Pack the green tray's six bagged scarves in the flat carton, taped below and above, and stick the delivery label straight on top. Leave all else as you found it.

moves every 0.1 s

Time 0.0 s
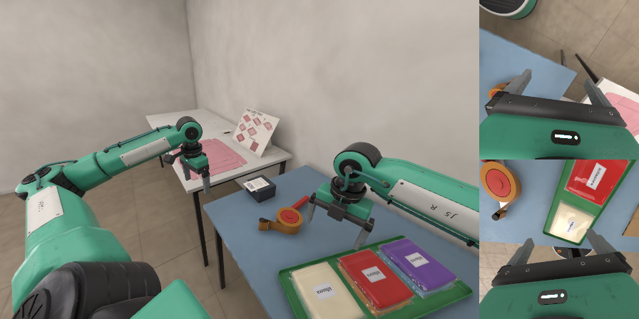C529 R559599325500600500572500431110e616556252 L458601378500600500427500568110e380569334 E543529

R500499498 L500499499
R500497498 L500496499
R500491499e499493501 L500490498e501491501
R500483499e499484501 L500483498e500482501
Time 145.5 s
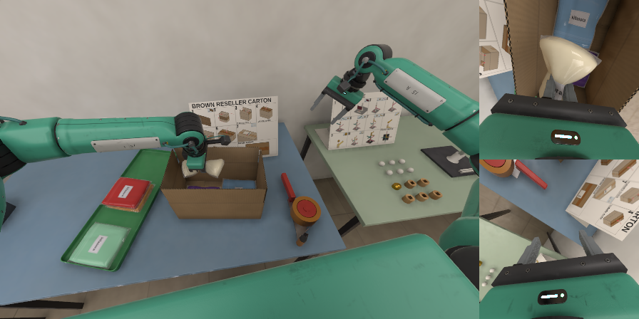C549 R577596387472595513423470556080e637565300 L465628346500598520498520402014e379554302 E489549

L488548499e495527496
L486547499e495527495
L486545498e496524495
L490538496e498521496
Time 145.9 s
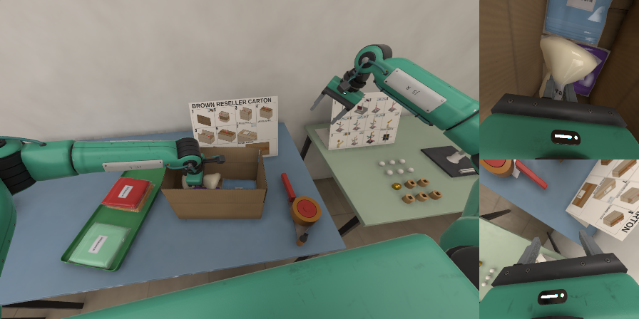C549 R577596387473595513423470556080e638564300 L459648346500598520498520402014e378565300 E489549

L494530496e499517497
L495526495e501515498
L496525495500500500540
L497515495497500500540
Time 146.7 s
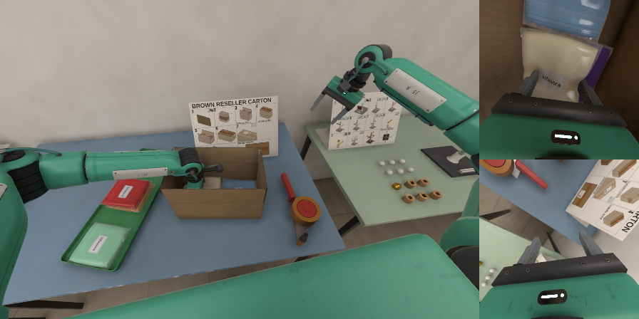C549 R577597387472595513423470556080e637564300 L458660343500600510498510400092e379572299 E489549

L500498498498500500522
L499499499
L499497499
L500486499
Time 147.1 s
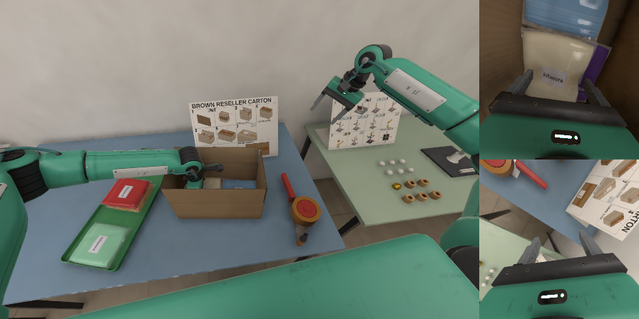C549 R577597387472595513423470556080e637564300 L457659343499600508498508400104e379572300 E489549

L502471499
L503456500
L503447499e496472501
L503443499e497468501
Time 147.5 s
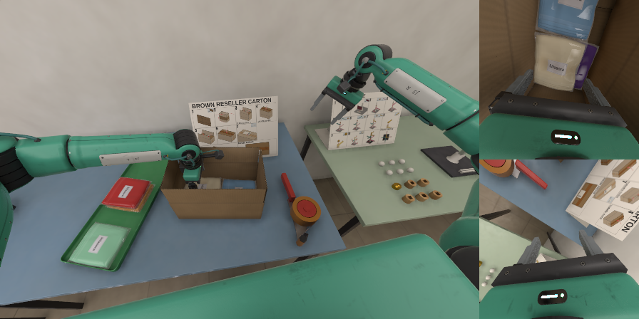C549 R577597387472595513423470556080e637564300 L459639343500600509498509400104e377563300 E489549

L503442499e498468501
L504442499
L503442499500500500506
L497445499500501500500
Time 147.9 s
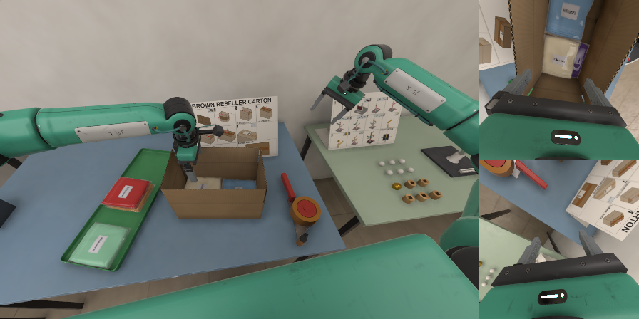C549 R577597387472595513423470556080e637564300 L460614343500600509498509400110e376550299 E489549

L487448499501501500500
L468462498502502500500
L450477497504504501500e465489468
L441485497504504501500e461495462
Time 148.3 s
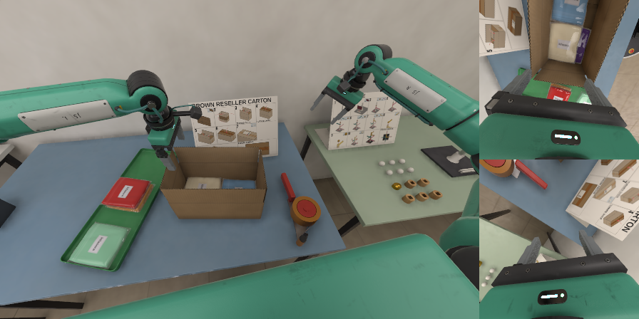C549 R577596387472595513423470556080e637564300 L445600343499599513494513401110e366541290 E489549

L440486497504502501500e463499460
L441489497503501501500e467501460
L443496496502502500500e471506461
L448514496498502500500e478511469
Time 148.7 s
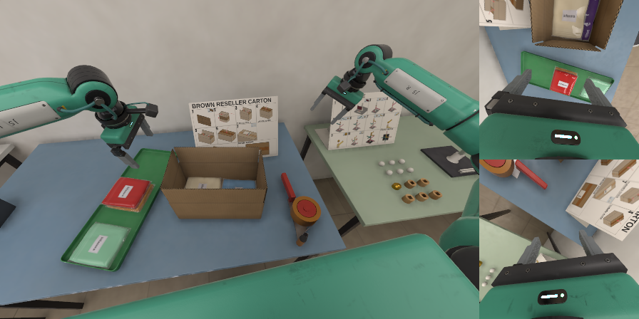C549 R577596387472595513423470556080e638565301 L420597342500599517491517402110e351542273 E489549

L455533495494502500500
L460543495491502501500
L461546495491502501500
L463546494491502500500
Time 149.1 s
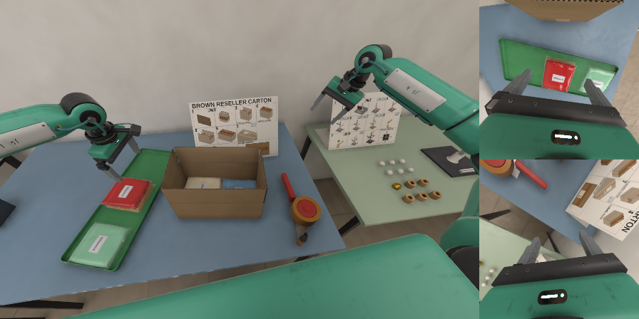C549 R577596387472595513423470556080e638564300 L402616340499600504488504401110e346550265 E489549

L463545494492501500500
L463545494492501501500e499514499
L462546495493502501500e500512500
L463545496493502501500e501515501
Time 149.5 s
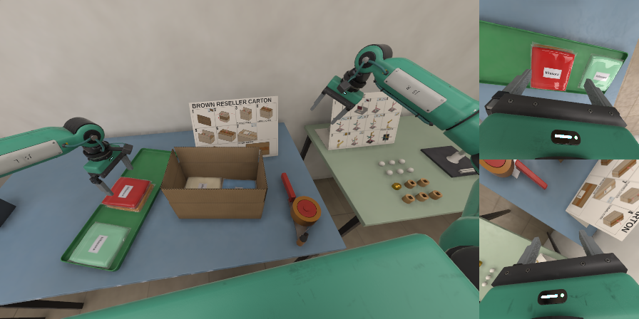C549 R577596387473595513423470556080e638564301 L386637339499600491485491402110e345556263 E489549

L465542495493502501500
L478525496496501501500
L493508498
hold
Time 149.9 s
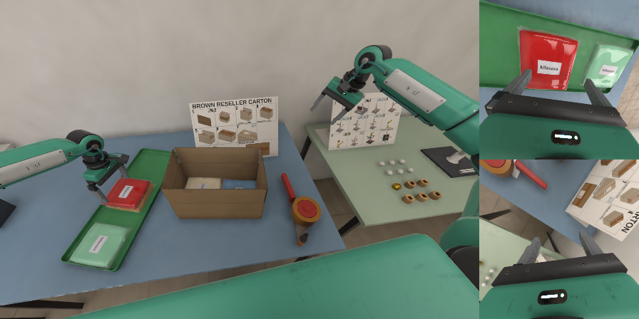C549 R577597387473595513423470556080e638565300 L379646338498599486484486402110e346561263 E489549

hold
L500499499
hold
hold
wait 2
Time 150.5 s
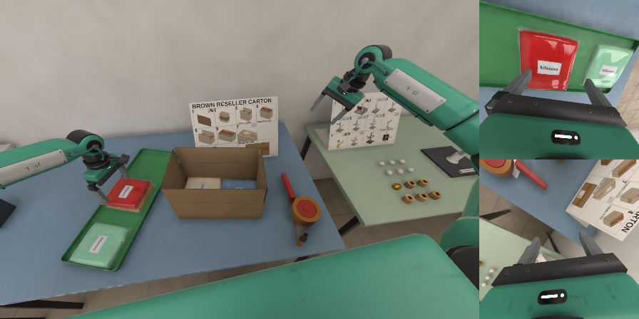C549 R577597387473595513423470556080e638565300 L379646338497599486484486402110e345561263 E489549

L499517499
L498535499
L499538499
L499530500
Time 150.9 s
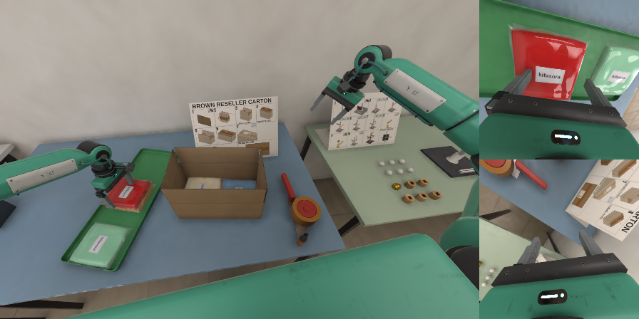C549 R577597387473595513423470556080e638565300 L378659338498599486484486402110e347566265 E489549

L500525499
L500521498500501500500
L500515498
L499509498499500500479
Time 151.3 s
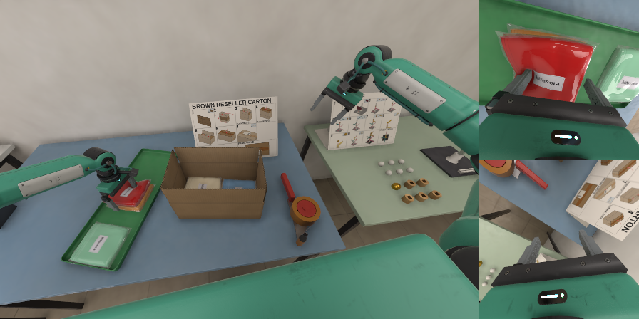C549 R577597387472595514423470556080e637565301 L378665339498599488483488402109e348570267 E489549

L500506501
L500505505497500500460
L501505507497500501490
L501505508497500501490
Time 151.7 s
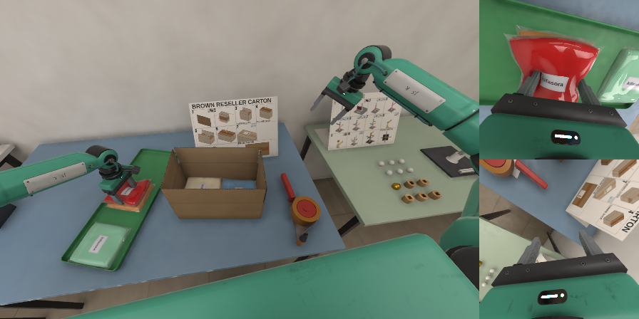C549 R577597387472595513423470556080e637565301 L379665342497599488483488402080e349570269 E489549

L501505509497500500490
L501505510498500500490e510503515
L501505508498500500490e509501514
L501504506498500500490
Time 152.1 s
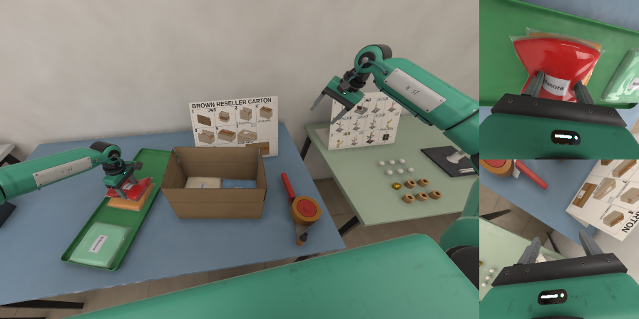C549 R577596387472595514423470556080e637564301 L379665347498599488483487402060e352570274 E489549

L501504503498500500490
L500504500499500501490
L499504498499500501490
L499504497498500500490
